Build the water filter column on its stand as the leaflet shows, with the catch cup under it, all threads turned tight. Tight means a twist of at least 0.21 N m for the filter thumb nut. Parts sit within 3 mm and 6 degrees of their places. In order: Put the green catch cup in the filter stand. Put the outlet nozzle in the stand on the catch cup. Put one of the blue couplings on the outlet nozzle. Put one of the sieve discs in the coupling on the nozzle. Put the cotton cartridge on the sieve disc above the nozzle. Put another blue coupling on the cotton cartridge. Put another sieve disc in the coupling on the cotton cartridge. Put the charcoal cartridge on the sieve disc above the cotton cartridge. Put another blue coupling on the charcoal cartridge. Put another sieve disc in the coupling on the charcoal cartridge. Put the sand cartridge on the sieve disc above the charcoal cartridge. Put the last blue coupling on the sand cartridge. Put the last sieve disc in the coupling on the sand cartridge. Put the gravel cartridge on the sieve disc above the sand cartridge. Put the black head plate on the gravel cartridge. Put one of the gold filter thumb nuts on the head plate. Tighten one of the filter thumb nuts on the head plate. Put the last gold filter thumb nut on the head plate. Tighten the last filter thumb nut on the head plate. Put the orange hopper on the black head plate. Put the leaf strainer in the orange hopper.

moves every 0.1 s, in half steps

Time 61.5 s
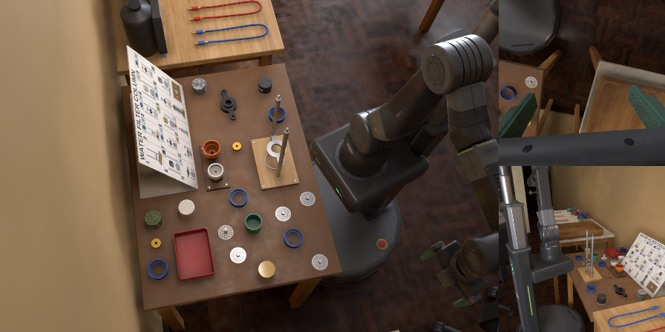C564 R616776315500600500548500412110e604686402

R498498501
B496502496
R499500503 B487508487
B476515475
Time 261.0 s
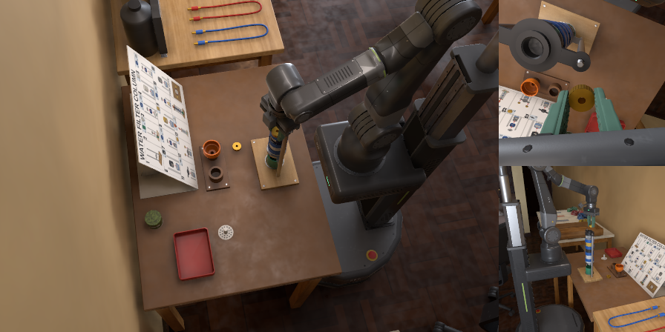C564 R525786418499600500558500419028e606684434

R510488507
hold
hold
hold
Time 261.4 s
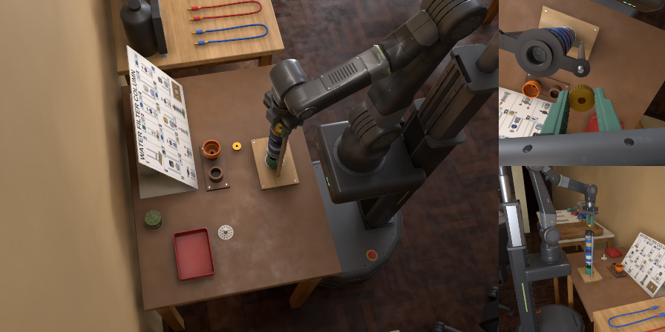C564 R526784419500600500558500419028e608684435

R500500500
hold
hold
R499502498
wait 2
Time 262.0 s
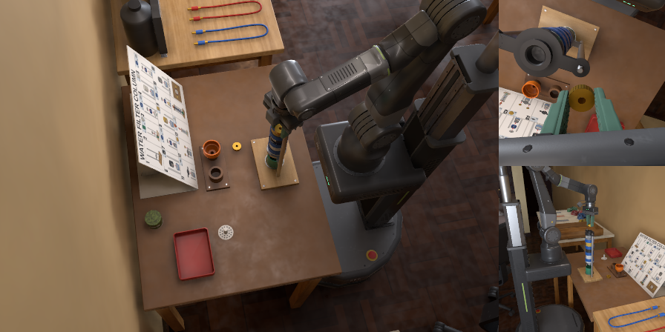C564 R526785419500600500558500418028e607684435

hold
R507498506
R517500512
R523502516498500501500
R522502514
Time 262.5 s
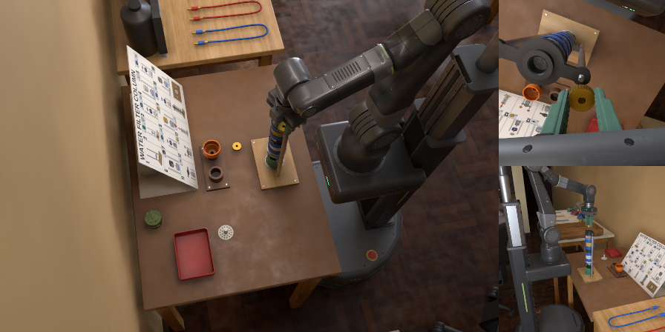C564 R529785421500600500558500418028e611685436

R516504510
R510508507
R503508503
R501508502
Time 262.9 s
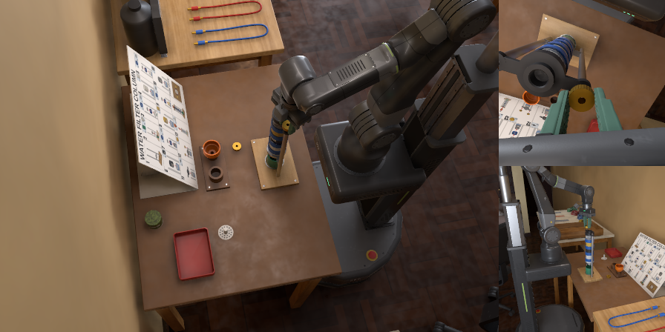C564 R532786423499600500558500419028e613685436

R500508500
R500508500
R500506500
hold
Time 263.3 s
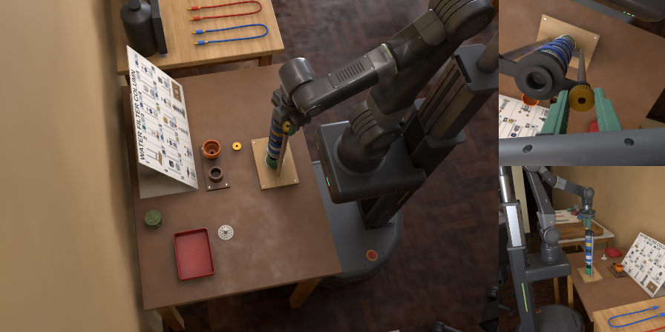C564 R532788423500600500558500419028e612685436

R498502501
hold
hold
R498502501500544500500
R498502501500588500500
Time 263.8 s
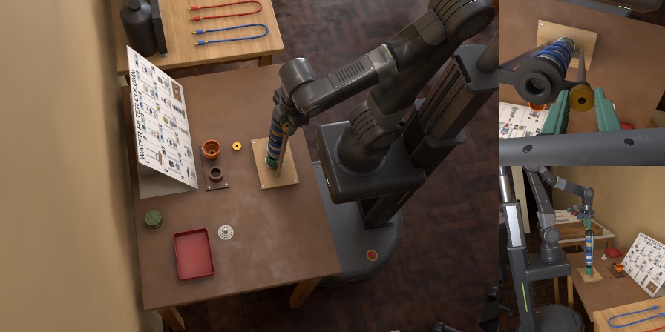C564 R532788423500600500538500408028e612685436

R498502501499604498500
R498502501499606498500
R498502501500606500500
R498502501500606500500
